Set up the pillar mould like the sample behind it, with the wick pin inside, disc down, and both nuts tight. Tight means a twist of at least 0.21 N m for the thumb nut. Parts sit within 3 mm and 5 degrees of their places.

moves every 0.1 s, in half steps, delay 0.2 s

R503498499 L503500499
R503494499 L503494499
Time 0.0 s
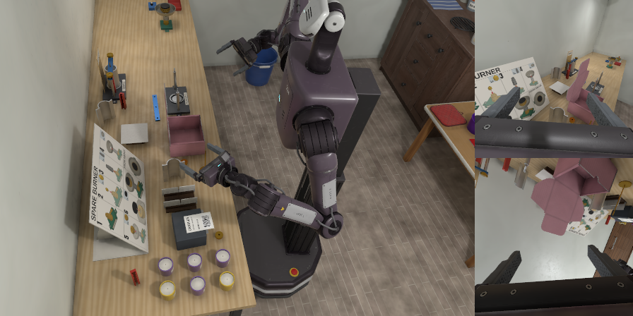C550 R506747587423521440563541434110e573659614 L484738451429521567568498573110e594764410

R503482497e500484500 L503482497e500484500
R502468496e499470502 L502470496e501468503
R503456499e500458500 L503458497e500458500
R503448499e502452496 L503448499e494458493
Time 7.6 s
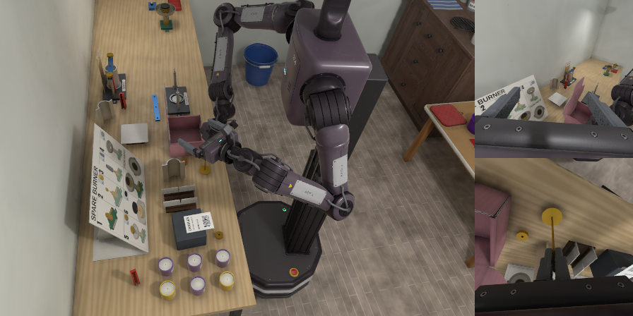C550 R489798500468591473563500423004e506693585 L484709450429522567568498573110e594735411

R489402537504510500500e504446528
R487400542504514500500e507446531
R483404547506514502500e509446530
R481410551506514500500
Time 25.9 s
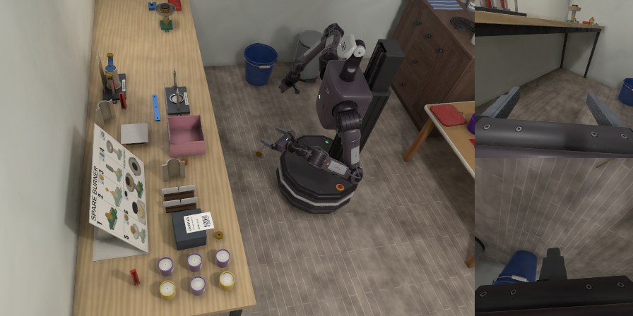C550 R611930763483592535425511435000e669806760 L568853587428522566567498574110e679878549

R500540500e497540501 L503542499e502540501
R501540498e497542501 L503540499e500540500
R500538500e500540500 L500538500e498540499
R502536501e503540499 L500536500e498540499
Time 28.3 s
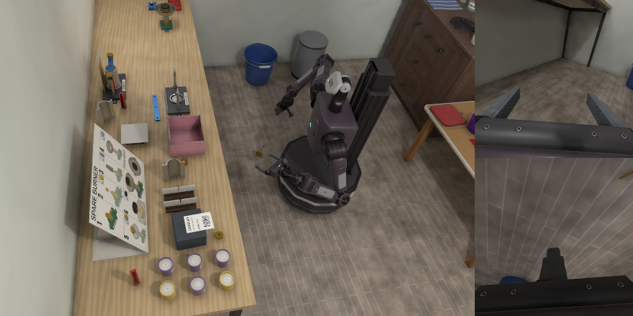C550 R611982763483592535425511435000e670860760 L568906587428522566567498574110e678931549

R500506500e497506501 Le502506501
L501502498
hold
hold
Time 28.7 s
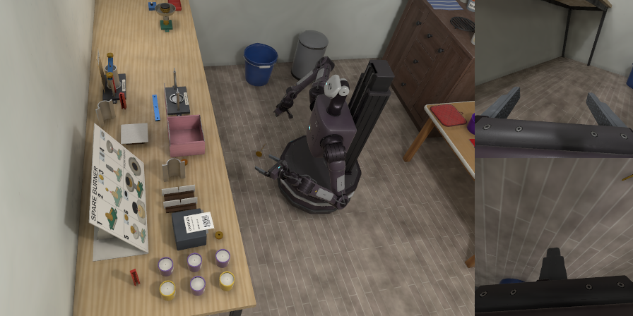C550 R611986763483592535425511435000e671864759 L568909587428522566567498574110e677935548

hold
R493508486500482496526e474494507
R484518470500460489500e454496512
R478528454502440486500
R472532447504428484500
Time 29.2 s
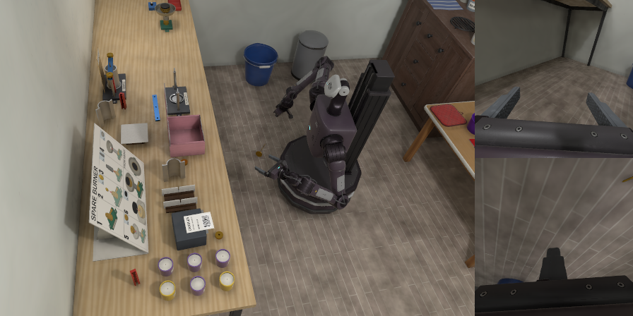C550 R610986762482592534429511431000e669863760 L568909587428522566567498574110e677935548

R471536445504422484500
R471536445503422486500
R471536443505422489500
R471534445503424493500
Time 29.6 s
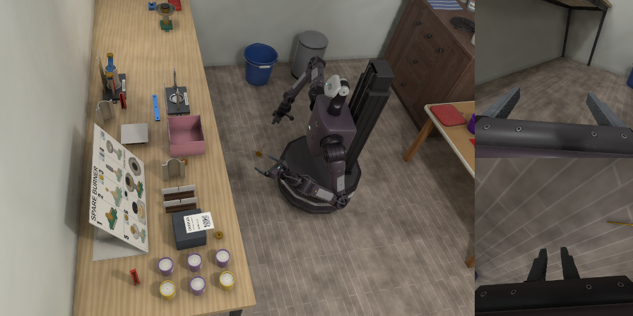C550 R606993753478594527467519408021e656865762 L568909587428522566567498574110e677935548

R474532448497428497500
R477528450489434500500
R479522455480442502500
R482516460472450506500
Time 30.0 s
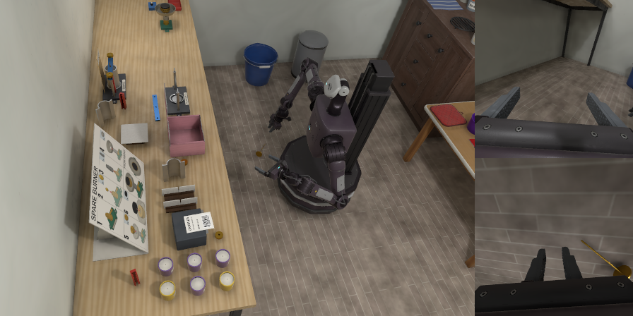C550 R599999739473595512531521407026e645871762 L568909587428522566567498574110e677935548

R485514464466456510500
R488512465462460513500
R488510465461460516500
R486508464462462519500
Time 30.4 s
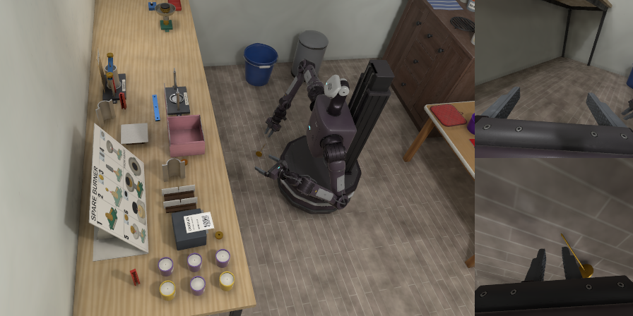C550 R594999730469593482565506424026e642873762 L568909587428522566567498574110e677935548

R489508463463464522500
R490506466462466524500
R492504473470474520500
R495502481479484515500
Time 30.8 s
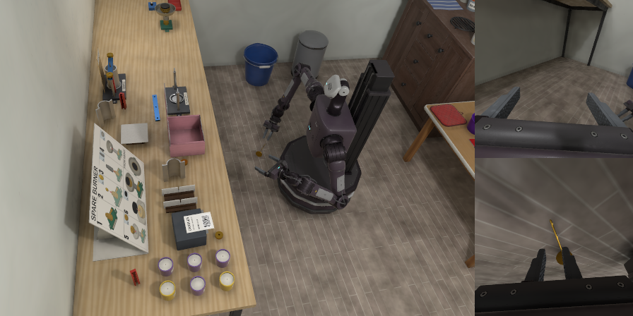C550 R592999722468579447584498446026e635880760 L568909587428522566567498574110e677935548

R496500490487492510500
hold
hold
hold
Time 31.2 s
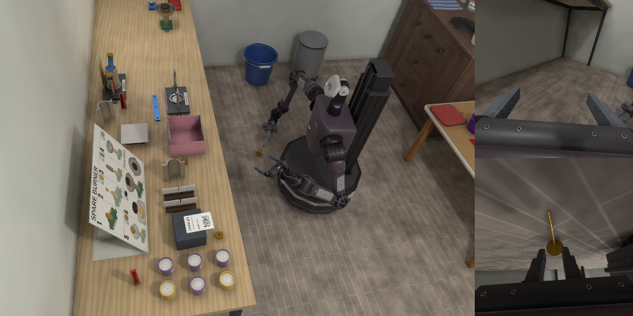C550 R590999718469564430591500459026e630889757 L568909587428522566567498574110e677935548

hold
hold
R499498502
hold
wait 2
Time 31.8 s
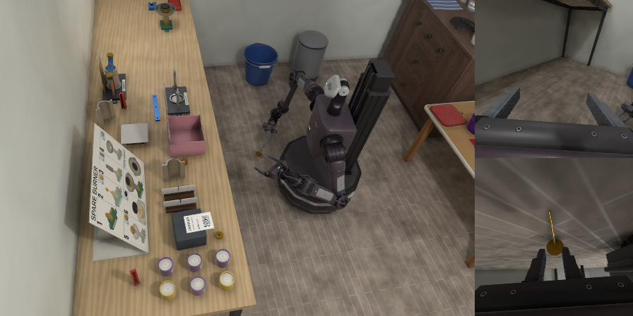C550 R590999718468564430591500459026e630889757 L568909587428522566567498574110e678935548

R497514492
R492528482
R490540472502498501500
R489546469
R488540471
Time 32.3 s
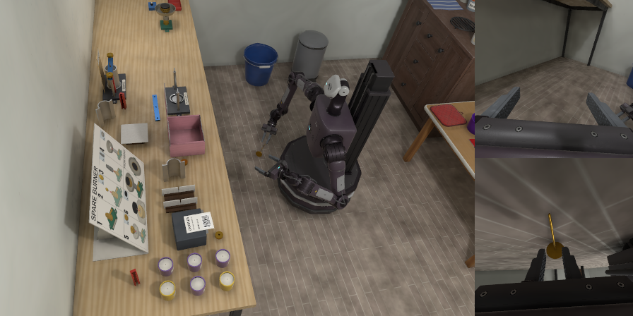C550 R590999717469564430591500459026e629892755 L568909587428522566567498574110e678935548

R488528476501500498474
R492518482
R495510487
R495504496
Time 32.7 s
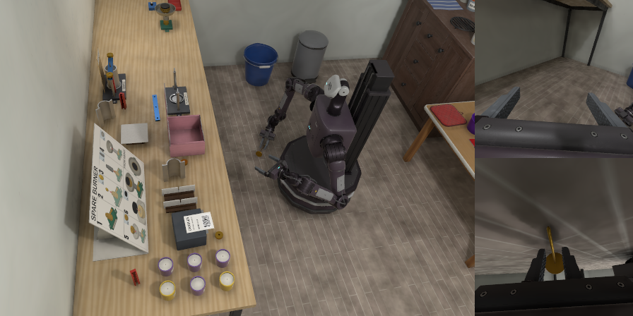C550 R587999710470564430592500460026e625901750 L568909587428522566567498574110e677935548

R500500496500500500500
hold
hold
hold
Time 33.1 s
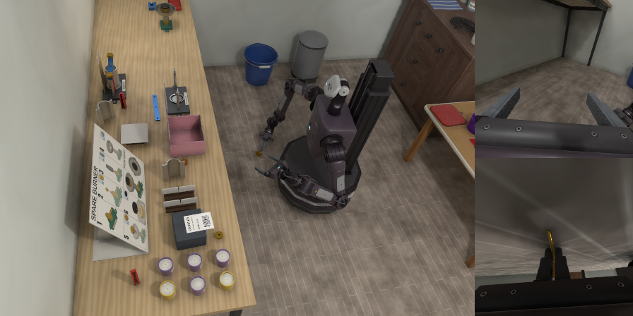C550 R586999708469565430591500459004e625902749 L568909587428522566567498574110e677935548

hold
R503484499
R503466499500500500500
R497450501501504498500
R497444501500508494500
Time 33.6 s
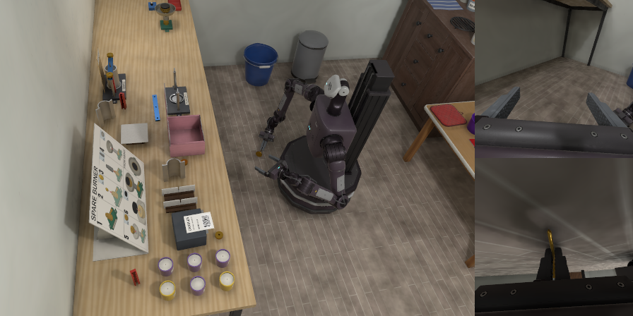C550 R586999708469565430591500460003e625901750 L568909587428522566567498574110e678935548

R495450502502520484500
R494464504507534473500
R492474503507546466500
R491480505507554466500
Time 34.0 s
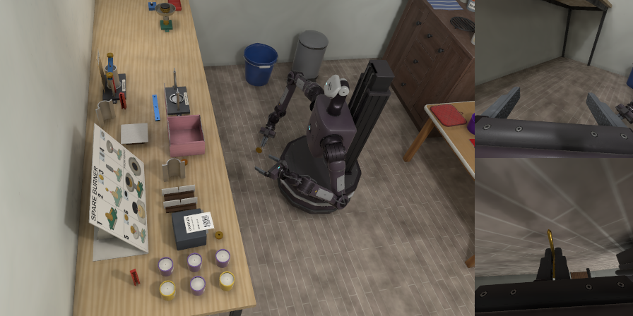C550 R586999708468568434587495452003e628889756 L568909587428522566567498574110e678935548

R489480506508560469500
R489480506508562471500
R490480504506564474500
R490480504503566477500
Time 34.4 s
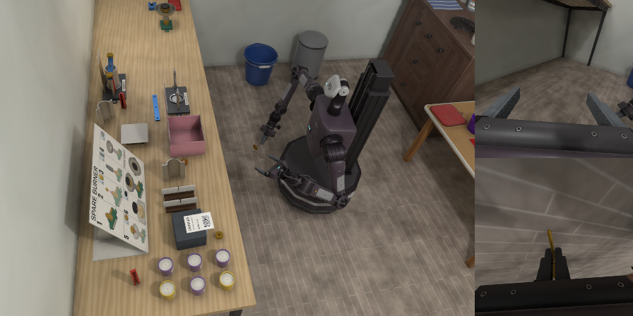C550 R584999709464580453558480421003e633881759 L568909587428522566567498574110e677935548

R489478506499568480500
R489478506498570484500
R490476504492572488500
R490476503488574493500
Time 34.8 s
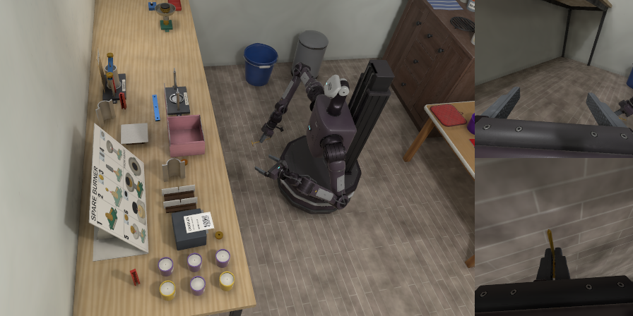C550 R581999711461588474508475403003e636878761 L568909587428522566567498574110e677935548

R490474503483576493500
R488474502478576495500
R489474500473576498500
R487472499470578499500
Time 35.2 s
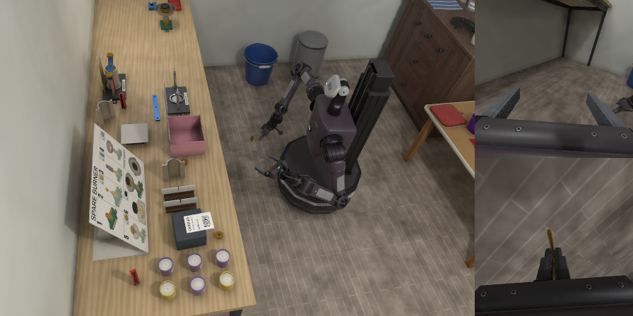C550 R579998711458590488460470413003e637877761 L568909587428522566567498574110e677935548

R487472499468578500500
R489472500466576504500
R487472499465574507500
R486472498464574509500
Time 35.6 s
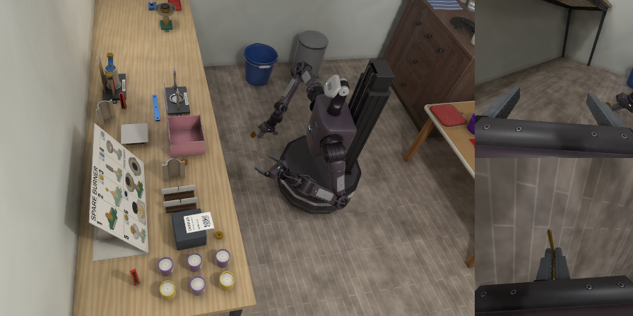C550 R576992712455589496417456466003e638876761 L568909587428522566567498574110e678935548

R486472498461574512500
R487472499458572513500
R487472499456568517500
R486470498456566519500
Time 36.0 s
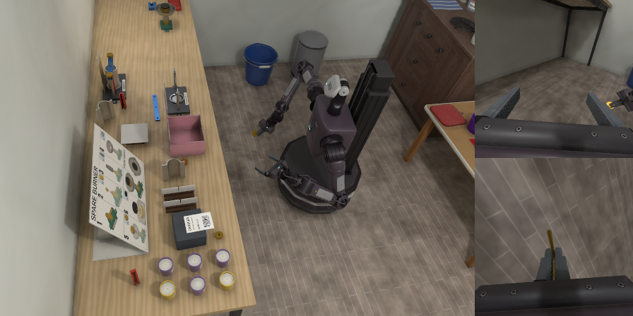C550 R573986711448585499418450528003e640874762 L568909587428522566567498574110e678935548

R487470499453564520500
R486470498450562521500
R486472498446560521500
R487472499446554521500
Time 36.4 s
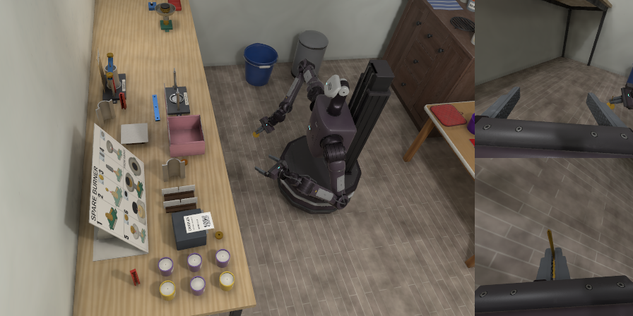C550 R570980711437577500452461579003e642873762 L568909587428522566567498574110e678935548

R489476500456542517500
R492482499469530513500
R496490498484516507500
hold
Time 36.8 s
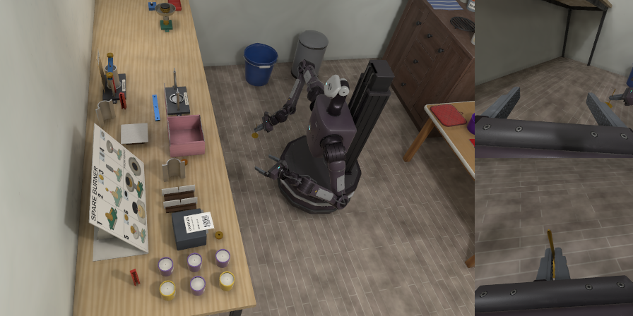C550 R567974711426567499493493599003e642873762 L568909587428522566567498574110e678935548

R500498500500500500500
hold
hold
R501494498 L503496499
R501488498e500492500 L503490499e500490500
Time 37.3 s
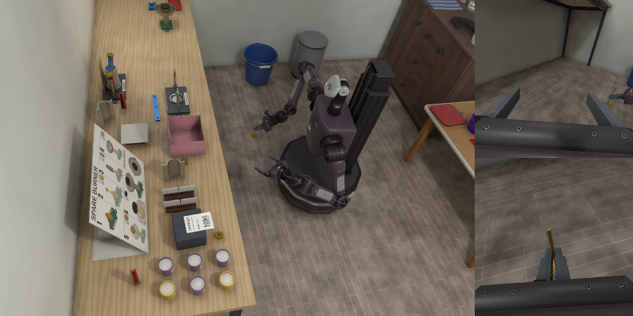C550 R567973711424565500500500600003e641874762 L568909587428522566567498574110e677935548

R500482500e498484499 L500482500e500482500
R500476500e498478499 L500476500e499476502
R500470500e498472499 L501472498e500472500
R502464501e498466499 L501466498e502466501
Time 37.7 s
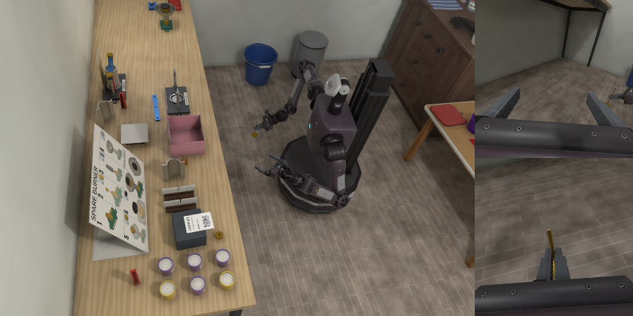C550 R567971711424565500500500600003e642872762 L568907587428522566567498574110e677933548

R500458500e500462500 L502460501e500460500
R503454499e502458501 L502454501e497458497
R503448499e504454502 L501448498e494458493
R498448499e504452502 L501448498e493458495
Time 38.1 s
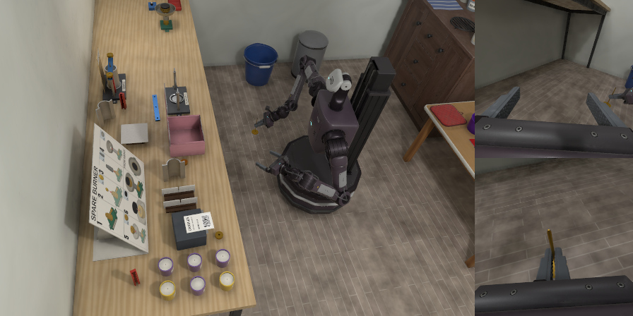C550 R567962711424565500500500600003e642865762 L568898587428522566567498574110e677926548

R500456500e500458500 L502456501e498458499
R500458500e500460500 L500460500e500460500
R500458500e500460500 L501460498e500460500
R500458500e500460500 L501458498e500460500
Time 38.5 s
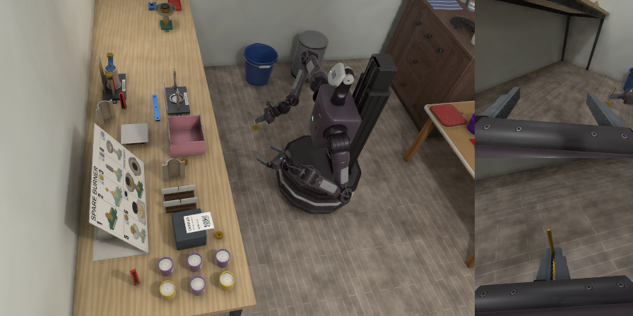C550 R567952711424565500500500600003e642854762 L568887587428522566567498574110e676917547

R502458501e500460500 L503458499e500460500
R503460499e500462500 L502460501e500460500
R501460498e498464499 L502462501e502460501
R500458500e500462500 L501460498e500460500
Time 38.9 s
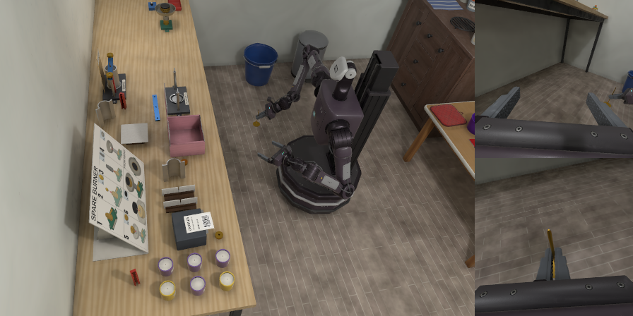C550 R567943711424565500500500600003e642845762 L568878587428522566567498574110e676908547

R500458500e500460500 L501460498e500460500
R501460498e498462499 L501460498e499460502
R500458500e500460500 L502458501e500460500
R502458501e500460500 L502458501e498460499
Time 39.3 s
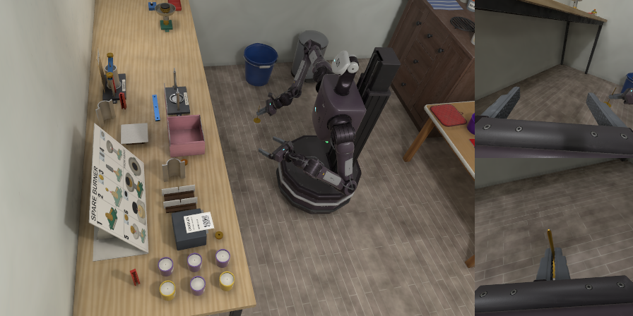C550 R567934711424565500500500600003e642836762 L568870587428522566567498574110e677899547

R503458499e500460500 L503460499e500460500
R501458498e498462499 L501460498e500460500
R500460500e498462499 L501460498e500460500
R500456500e500460500 L501458498e498460499
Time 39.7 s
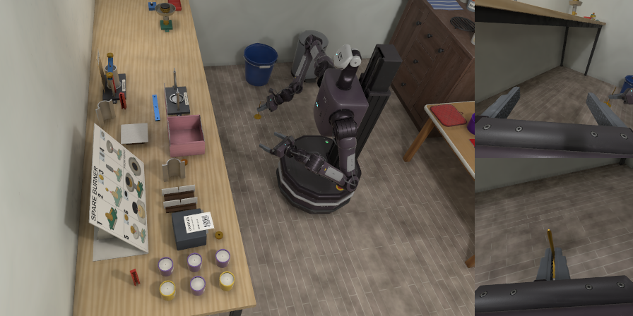C550 R567925711424565500500500600003e642827762 L568861587428522566567498574110e677890547

R500456500e500458500 L503458499e498460499
R502458501e500460500 L502458501e500460500
R503460499e498462499 L502460501e502460501
R501458498e500460500 L501458498e500460500
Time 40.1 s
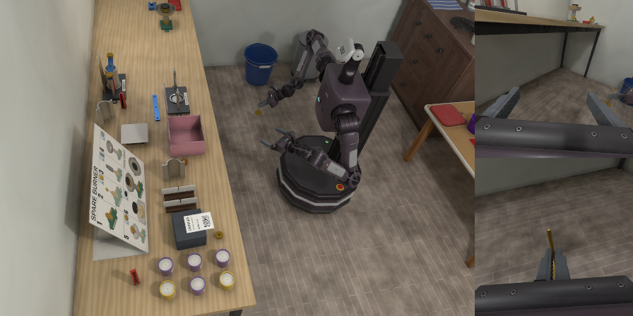C550 R567917711424565500500500600003e642818762 L568853587428522566567498574110e676881547

R500458500e498460499 L501460498e500460500
R502458501e500460500 L501458498e498460499
R500458500e500462500 L503460499e500460500
R501458498e500460500 L503460499e500460500
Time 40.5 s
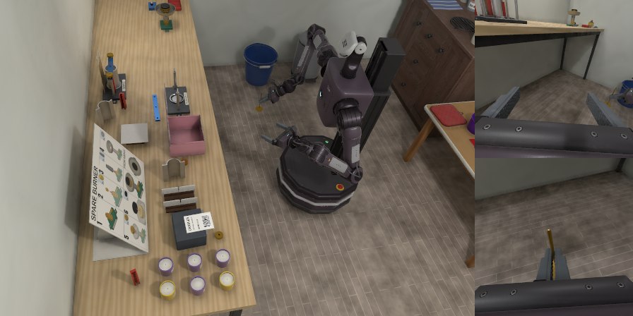C550 R567907711424565500500500600003e642809762 L568843587428522566567498574110e677872547

R503458499e500460500 L502458501e498460499
R501456498e500460500 L502458501e498460499
R500458500e500460500 L501460498e500460500
R500460500e498462499 L501460498e499460502
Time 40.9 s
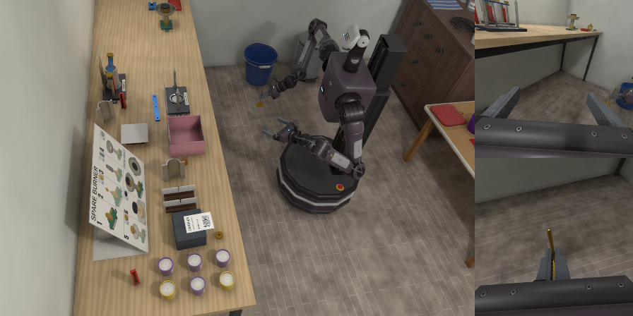C550 R567898711424565500500500600003e642801762 L568834587428522566567498574110e677863547

R503460499e498462499 L503460499e499460502
R503458499e500460500 L503460499e500460500
R500456500e500460500 L503458499e499460497
R500458500e500460500 L501458498e498460499
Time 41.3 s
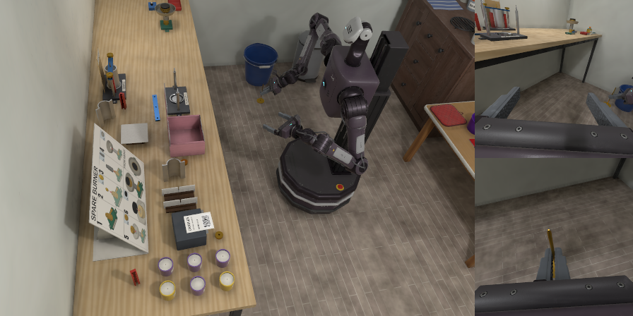C550 R567889711424565500500500600003e642792762 L568825587428522566567498574110e677854547

R503460499e498462499 L501458498e500460500
R503460499e498462499 L503460499e500460500
R500462500e498464499 L502464501e501460503
R500466500e494468498 L502470501e506460507
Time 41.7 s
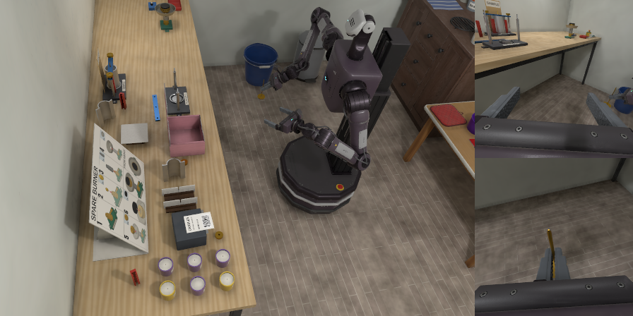C550 R567880711424565500500500600003e642783762 L568816587428522566567498574110e677845547

R503474499e494474500 L503476499e506466507
R503480499e496482498 L503482499e501480503
R501486498 L501488498e498490499
L501492498
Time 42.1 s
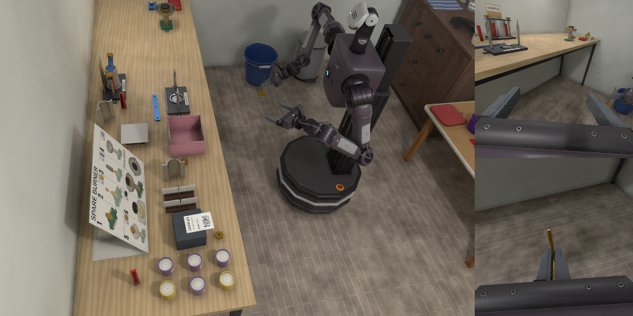C550 R567875711424565500500500600003e641776762 L568810587428522566567498574110e678837548

hold
hold
hold
L503496499
R502492501 L503492499
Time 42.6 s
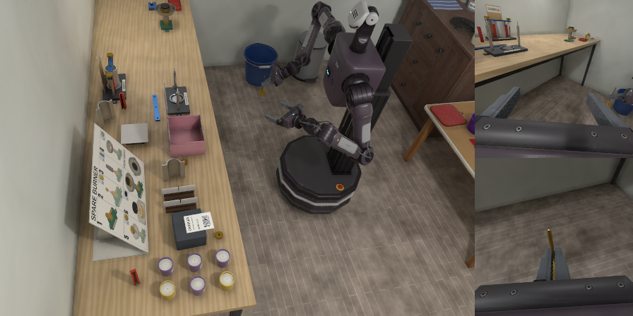C550 R567873711424565500500500600003e641774762 L568809587428522566567498574110e678835548

R502484501e502488501 L503486499e498486499
R501476498e498480499 L503480499e501476503
R503474499e498474499 L501474498e501472503
R500466500e498470499 L501468498e498468499
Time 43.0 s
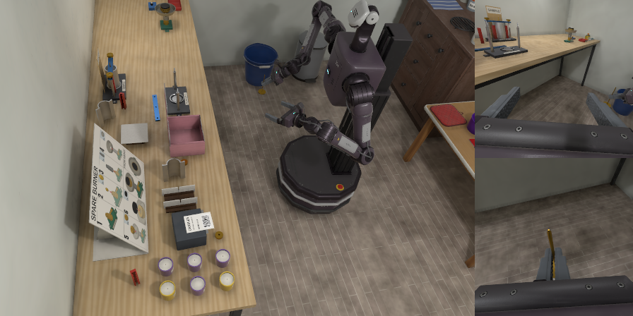C550 R567871711424565500500500600003e642773762 L568807587428522566567498574110e677834548

R503462499e500464500 L503462499e498462499
R501454498e502458501 L503456499e498460499
R503450499e504454502 L503450499e495458496
R500446500e504452502 L503448499e492458493
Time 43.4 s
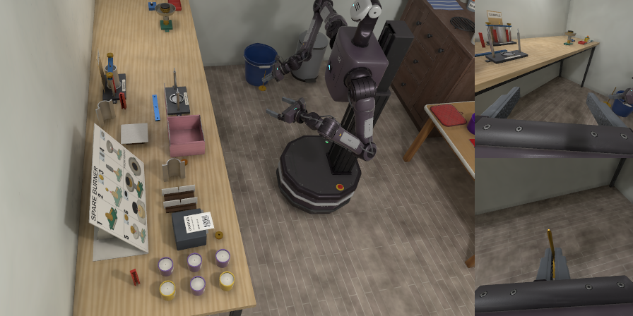C550 R567864711424565500500500600003e642766762 L568799587428522566567498574110e678827548

R503452499e502456501 L503452499e495460496
R503458499e500460500 L501458498e498460499
R503458499e500460500 L501458498e498460499
R500456500e500460500 L503458499e498460499
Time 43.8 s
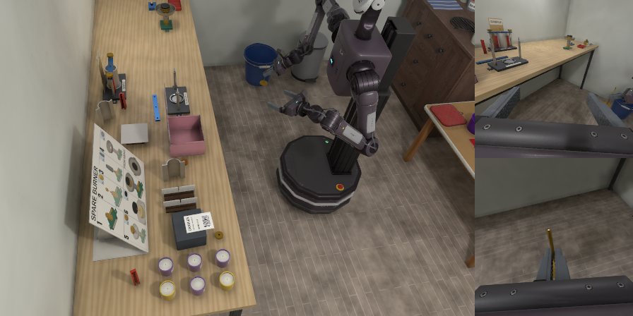C550 R567853711424565500500500600003e642755762 L568788587428522566567498574110e677818547

R500458500e498462499 L503460499e500460500
R503460499e498462499 L503460499e500460500
R503458499e500460500 L503458499e498460499
R501458498e500460500 L503460499e498460499
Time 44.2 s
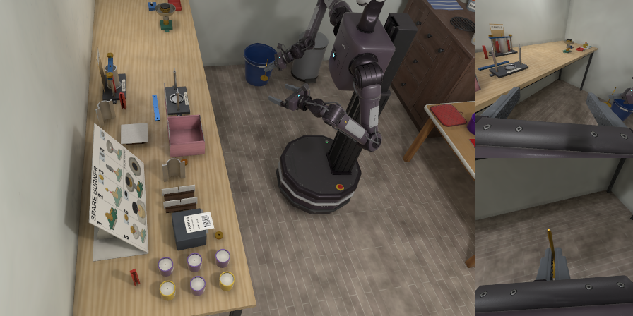C550 R567845711424565500500500600003e642746762 L568781587428522566567498574110e677809547

R501460498e498462499 L501462498e500460500
R503458499e500460500 L501458498e498460499
R502456501e500460500 L503458499e498460499
R503458499e500460500 L503460499e500460500
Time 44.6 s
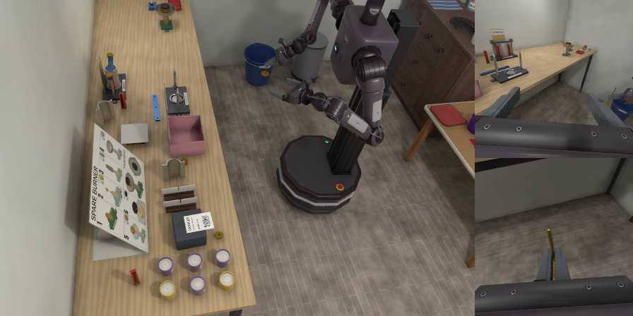C550 R567835711424565500500500600003e642738762 L567771587428522566567498574110e677800547

R503460499e498462499 L503460499e500460500
R501460498e498462499 L503460499e500460500
R501456498e500460500 L503458499e498460499
R503456499e500458500 L503458499e498460499
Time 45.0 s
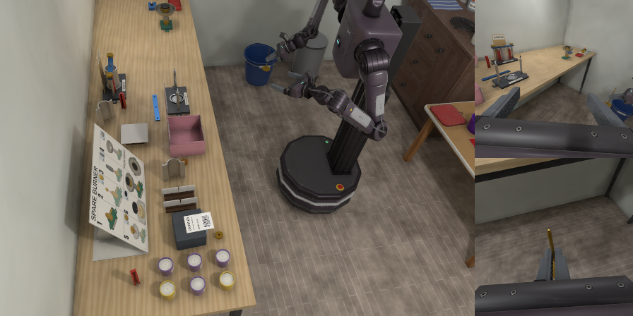C550 R567826711424565500500500600003e642729762 L568762587428522566567498574110e677791547

R502458501e500460500 L503458499e498460499
R502460501e498462499 L503460499e500460500
R503458499e500460500 L503458499e498460499
R501456498e500460500 L503458499e498460499
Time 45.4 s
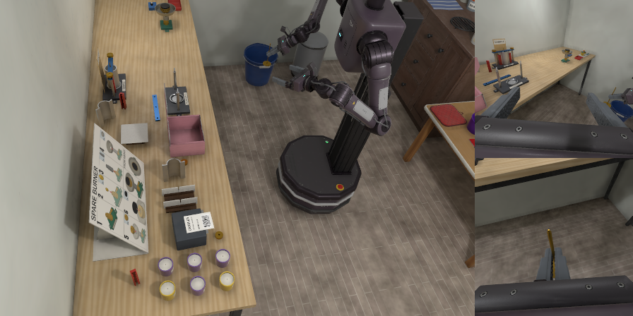C550 R567817711424565500500500600003e642720762 L568753587428522566567498574110e677782547

R501458498e498462499 L503460499e500460500
R503458499e500460500 L501458498e498460499
R503458499e498462499 L501460498e498460499
R503458499e500460500 L503460497e500460500
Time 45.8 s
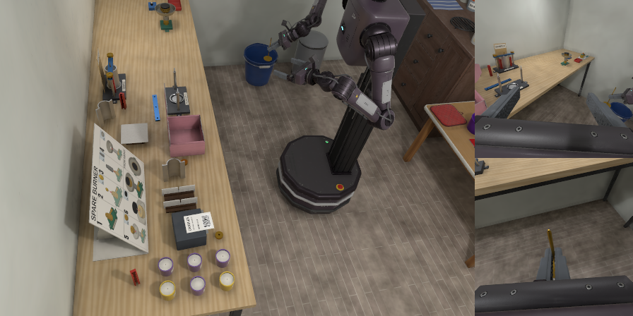C550 R567808711424565500500500600003e642711762 L568744588428522566567498574110e677773547

R503460499e498462499 L503460497e502460501
R503456499e500460500 L503456499e498460499
R501456498e500460500 L503458499e498460499
R503458499e500462500 L503460499e498460499
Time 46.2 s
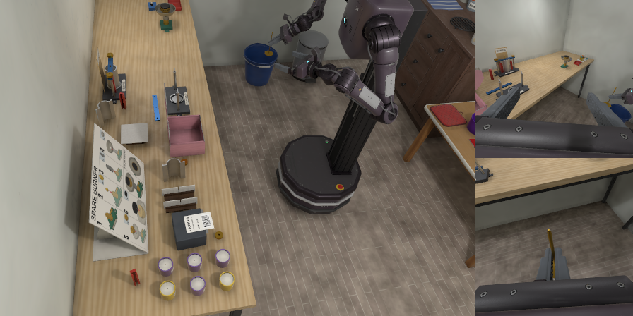C550 R567799711424565500500500600003e642702762 L568735587428522566567498574110e677764547

R503462499e498462499 L503462499e500460500
R503460499e498462499 L503460499e500460500
R501456498e500460500 L503458499e498460499
R501456498e500460500 L503458499e496460498
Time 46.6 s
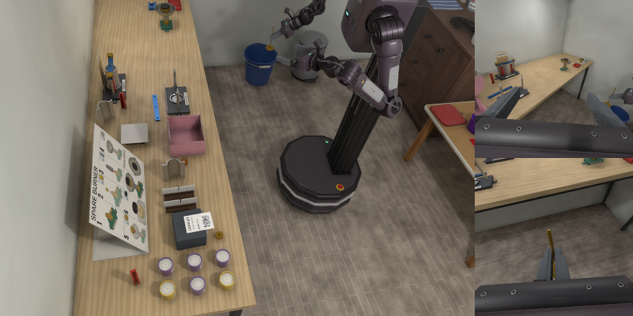C550 R567792711424565500500500600003e642693762 L568727587428522566567498574110e677755547

R503458499e500460500 L503460497e498460499
R503458499e500460500 L503458497e498460499
R503460499e498462499 L503460499e499460502
R503464499e496466498 L503466499e502460505
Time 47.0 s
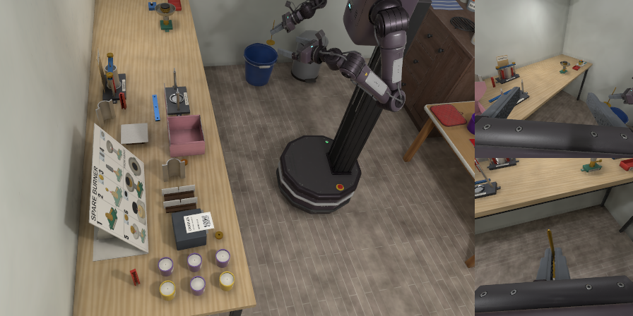C550 R567781711424565500500500600003e642684762 L568717587428522566567498574110e677746547

R503472499e494470500 L503472499e506462507
R503478499e496478498 L503478499e503472503
R501482498e498486499 L503484499e500484500
R503490499
